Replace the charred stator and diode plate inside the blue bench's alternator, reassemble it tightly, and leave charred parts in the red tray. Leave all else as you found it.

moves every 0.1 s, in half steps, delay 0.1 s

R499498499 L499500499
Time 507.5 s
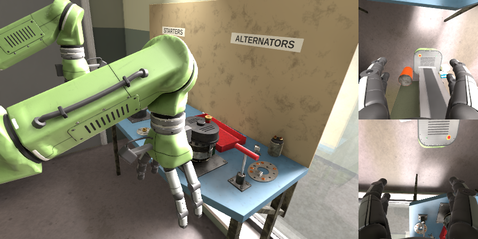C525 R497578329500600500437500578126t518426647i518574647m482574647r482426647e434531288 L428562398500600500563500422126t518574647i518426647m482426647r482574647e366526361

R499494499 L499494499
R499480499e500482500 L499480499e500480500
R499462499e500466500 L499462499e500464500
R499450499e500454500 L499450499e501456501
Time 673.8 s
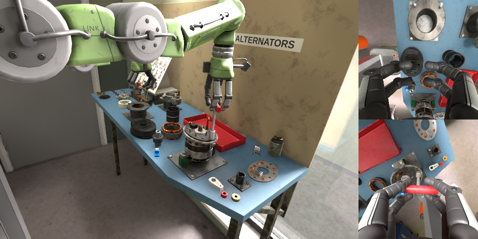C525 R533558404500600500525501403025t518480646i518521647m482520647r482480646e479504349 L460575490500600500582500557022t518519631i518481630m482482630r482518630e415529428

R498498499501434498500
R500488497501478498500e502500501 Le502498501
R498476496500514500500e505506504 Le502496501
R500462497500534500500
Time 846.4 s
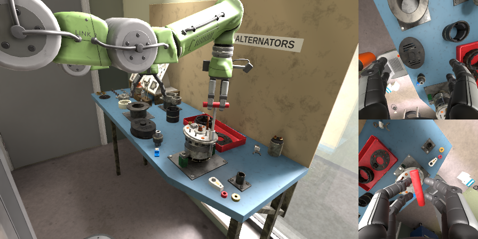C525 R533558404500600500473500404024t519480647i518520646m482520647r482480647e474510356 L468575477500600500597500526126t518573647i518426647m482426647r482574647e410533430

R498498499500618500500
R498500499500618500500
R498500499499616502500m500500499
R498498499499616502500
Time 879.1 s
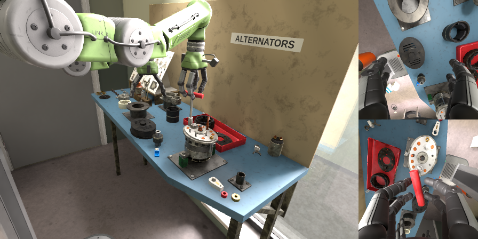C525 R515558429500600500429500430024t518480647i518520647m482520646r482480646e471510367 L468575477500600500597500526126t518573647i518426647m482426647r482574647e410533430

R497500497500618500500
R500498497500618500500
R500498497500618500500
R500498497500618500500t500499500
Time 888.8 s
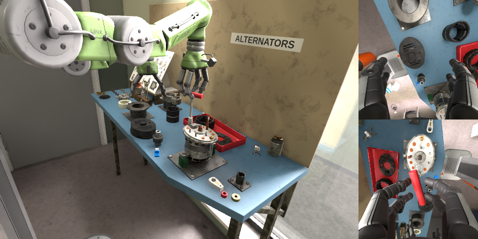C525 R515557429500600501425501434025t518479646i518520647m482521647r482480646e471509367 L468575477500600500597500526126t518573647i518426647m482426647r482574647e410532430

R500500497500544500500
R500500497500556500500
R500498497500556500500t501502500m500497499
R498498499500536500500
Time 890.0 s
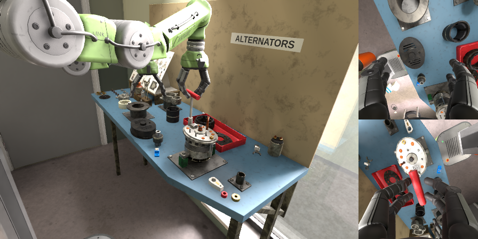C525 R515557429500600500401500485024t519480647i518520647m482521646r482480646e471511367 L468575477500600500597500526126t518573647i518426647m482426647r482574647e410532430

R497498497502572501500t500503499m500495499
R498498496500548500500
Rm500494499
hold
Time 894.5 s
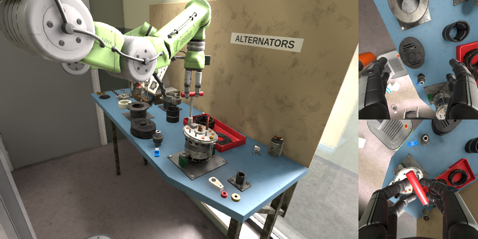C525 R515557429500600500515500599018t517476647i518510643m482524647r482489644e472518369 L468575477500600500597500526126t518573647i518426647m482426647r482574647e410532430

R500500497500546500500t502517495i500494498m500478493r500506498
R500500497500534500500i500494498m499475492r500506498
Rt504521494i500494498m499472491r500506498
Rt505521493i500497499m499472491r500503499
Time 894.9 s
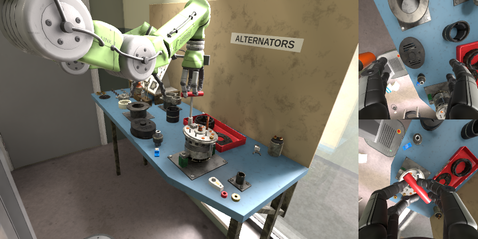C525 R515557429500600501537499593016t514472648i518503641m482529648r482495642e472518369 L468575477500600500597500526126t518573647i518426647m482426647r482574647e410532430

Rt505520493i500499499m499474491r500502499
Rt502515496i499500500m499481495r500501500
Rt501505499m500493499r500501500
R501502496500514500500t500499500m500501500r500499500
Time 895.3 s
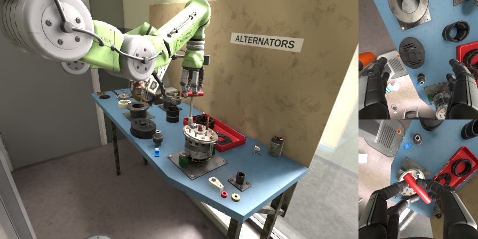C525 R515557429500600501536500593015t513472648i518503641m482529648r482495642e473518369 L468575477500600500597500526126t518573647i518426647m482426647r482574647e410532430

R503502497500498500500t501498500i500501500m500501500e500494497
R504504495498476499500i500502500r500498500
R501502496498446499500
R500502494500420500500
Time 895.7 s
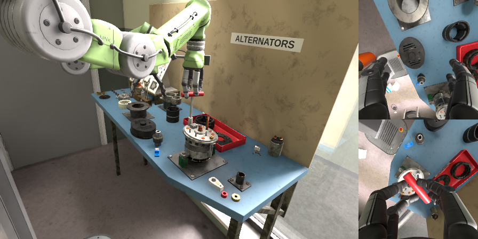C525 R515557429500600500525500597018t513470648i518504641m482530648r482493642e472517369 L468575477500600500597500526126t518573647i518426647m482426647r482574647e410532430

R498500496500420500500t500501500
R495498496500434500500t500503500m500498500
R487500494500462500500m500497500
R481502492i500498500m500496500r500502499
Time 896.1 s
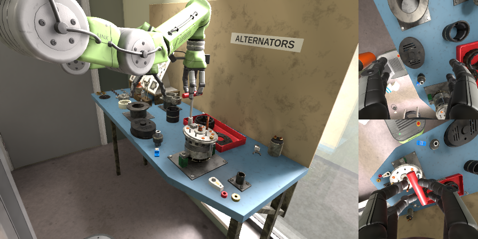C525 R515557429500600500474500596020t514472648i518507642m482530648r482491643e472515368 L468575477500600500597500526126t518573647i518426647m482426647r482574647e410532430

R485500493500498500500r500503499
Ri500495499r500504499
Ri500494498
Ri500493497
Rt505507499i500506503m500494499r500493504
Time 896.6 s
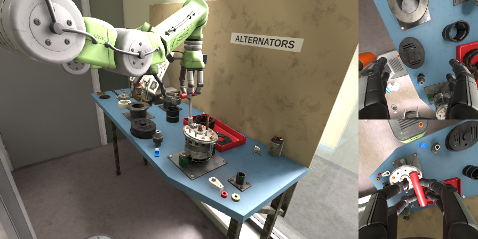C525 R513557428500600500471500596020t514473648i518509643m482526648r482491643e470515367 L468575477500600500597500526126t518573647i518426647m482426647r482574647e410532430

Rt505509499i500507504m500492499r500492504
Rm500492499
R498500499t501506499m500493499
Rt500506499m500494499
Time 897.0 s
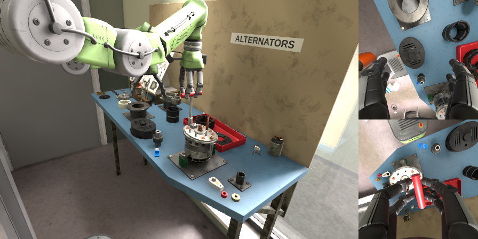C525 R513557428500600500471500596018t518481647i518515647m482519647r482484646e470515367 L468575477500600500597500526126t518573647i518426647m482426647r482574647e410532430

Rt500503500i500501500m500499500
Rt500511495i500482492m500483493r500517493
Rt500522489i500465480m500467482r500534482
R500496497t500531481i500456468m500457470r500542471
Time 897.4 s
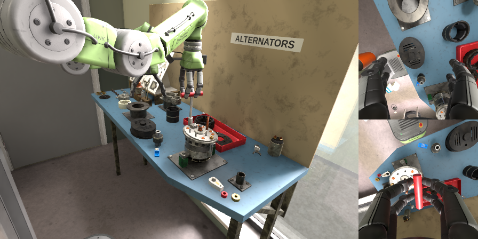C525 R513557428500600500471500596013t518484646i518514646m482515646r482486646e470515367 L468575477500600500597500526126t518573647i518426647m482426647r482574647e410532430

R498482499t500530482i500458470m500459472r500541472
R497470497i500458471r500540473
R497460497t500529483
R498458496500498500500e503466503
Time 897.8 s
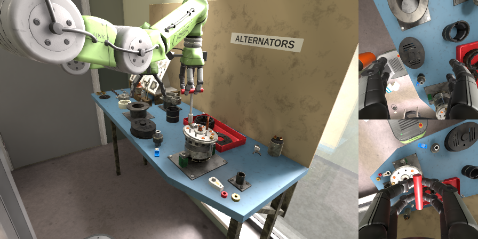C525 R513554428500600500471500596011t518486645i518513646m482514645r482487645e470514367 L468575477500600500597500526126t518573647i518426647m482426647r482574647e410532430

R501454496500492500500e503458500
R505456491500478500500e504458498
R513466485500446500500e505464494
R521478475500414500500e505468488
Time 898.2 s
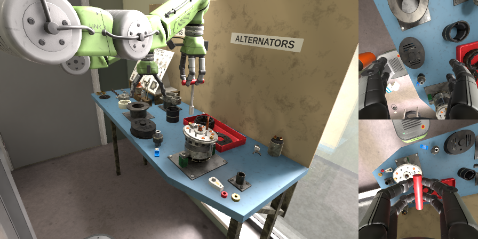C525 R514545427500600500460500592011t518486645i518513646m482514645r482487645e471506367 L468575477500600500597500526126t518573647i518426647m482426647r482574647e410532430

R526486469500394500500
R528488466500386500500
R528488466498384499500e507480485
R528488466500384497500e509492489
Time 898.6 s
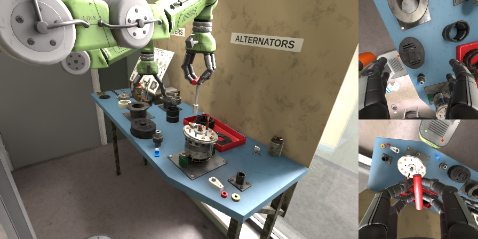C525 R519543421499600500408499539011t518486645i518513646m482514645r482487645e472500364 L468575477500600500597500526126t518573647i518426647m482426647r482574647e410532430

R528490466500382500500e511500491
R528494466500382500500e513502490
R528504466500382500500e511506491
R527514468498382499500e509510489
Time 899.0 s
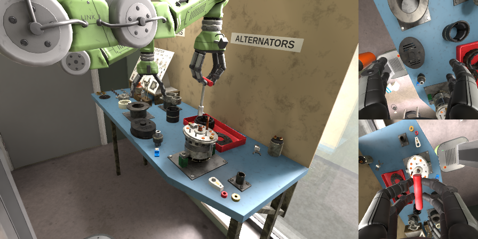C525 R525541415500600500410500457011t518486645i518513646m482514645r482487645e474499361 L468575477500600500597500526126t518573647i518426647m482426647r482574647e410532430

R527522468498382499500
R527524468501382498500e507506488
R527526468500386500500e509508486
R524528471500396500500
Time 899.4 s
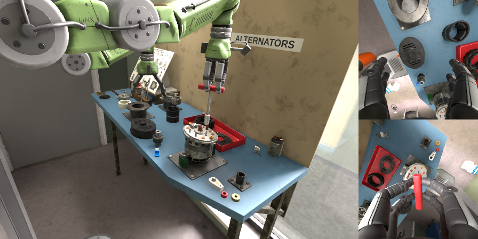C525 R532546408500600500472500404011t518486645i518513646m482514645r482487645e475500359 L468575477500600500597500526126t518573647i518426647m482426647r482574647e410532430

R518528479500424500500
R509528486501454498500
R502516494501480498500
hold
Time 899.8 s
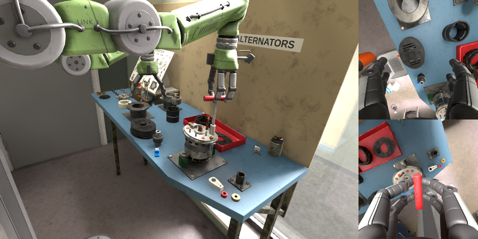C525 R535553405500600500520500402011t518486645i518513646m482514645r482487645e476502357 L468575477500600500597500526126t518573647i518426647m482426647r482574647e410532430

R498498499
hold
hold
R497498497503502500500
R497500497504504498500
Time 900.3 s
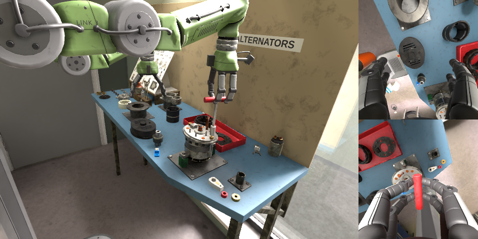C525 R535553405500600500520500402011t518486645i518513646m482514645r482487645e476502357 L468575477500600500597500526126t518573647i518426647m482426647r482574647e410532430

R497500497507504498500
R497500497507504498500
hold
hold
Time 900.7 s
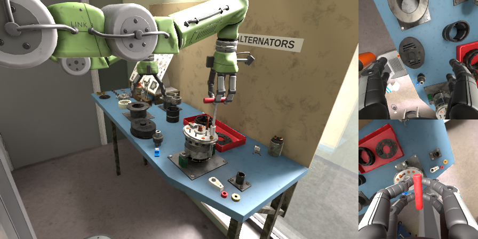C525 R535554405501600505517504402011t518486645i518513646m482514645r482487645e474504355 L468575477500600500597500526126t518573647i518426647m482426647r482574647e410532430

hold
hold
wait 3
R497504497
R498510499
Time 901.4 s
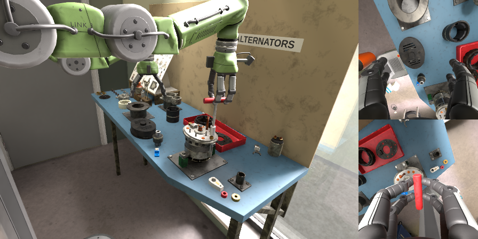C525 R535554405501600505517504402011t518486645i518513646m482514645r482487645e474504355 L468575477500600500597500526126t518573647i518426647m482426647r482574647e410532430

R498512499
R498508499
hold
hold
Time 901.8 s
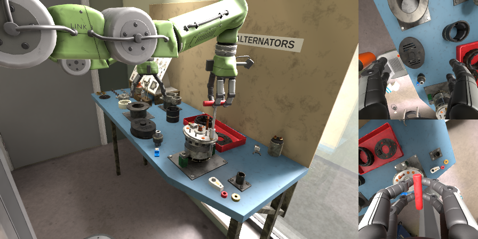C525 R535556405501600504517504402011t518486645i518513646m482514645r482487645e474506355 L468575477500600500597500526126t518573647i518426647m482426647r482574647e410532430

hold
R498502499t500515493i500476488m500478489r500523489
R498506499t500500501i500499500m500499500r500501500
Rt500499500i500501500m500501500r500499500
R498500499t500499500i500501500m500501500r500499500
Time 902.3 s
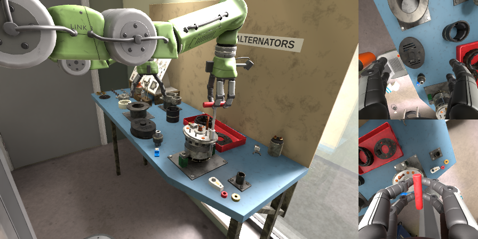C525 R535557405501600504517504402013t518485646i518513646m482515646r482486646e474506355 L468575477500600500597500526126t518573647i518426647m482426647r482574647e410532430

Rt500499499i500501500m500501500r500499500
R497500497
R490500497494502500500r500500499
R481500497490512502500
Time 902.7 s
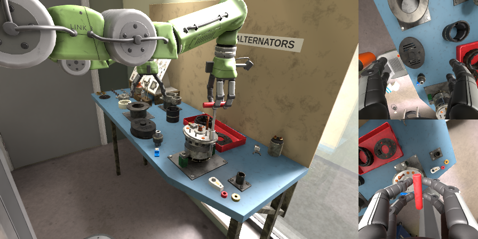C525 R535557405501600505517504402017t518482646i518515646m482517646r482484646e474506355 L468575477500600500597500526126t518573647i518426647m482426647r482574647e410532430

R484500497493546502500
R494500498499584502500
R497500497502606501500m500500499
R498500499500612500500
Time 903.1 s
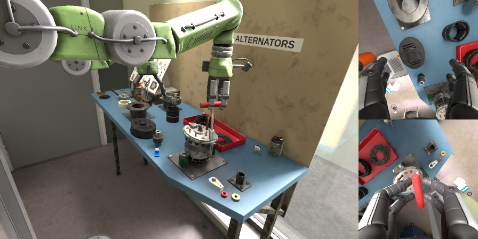C525 R533558404500600500486500401018t518482646i518515646m482518646r482484645e474507355 L468575477500600500597500526126t518573647i518426647m482426647r482574647e410532430

R498498499500612500500m500498499
R498498499500610500500t500502499
R498498499500610500500m500497499
R498498499500612500500
